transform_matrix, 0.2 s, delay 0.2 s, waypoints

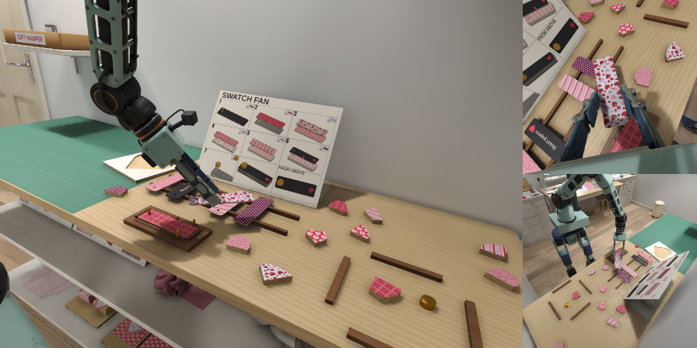R 505 176 95, 48 -40 -78, -64 -77 0, 44. Camera 70 -263 413, 76 52 -40, 59 -80 7
matrix: 0.597 -0.642 0.481 0.505 -0.503 -0.766 -0.399 0.176 0.625 -0.004 -0.781 0.095; gripper: 0.044

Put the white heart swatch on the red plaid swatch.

matrix: 0.327 -0.906 0.269 0.470 -0.708 -0.423 -0.566 0.224 0.626 -0.005 -0.780 0.095; gripper: 0.035
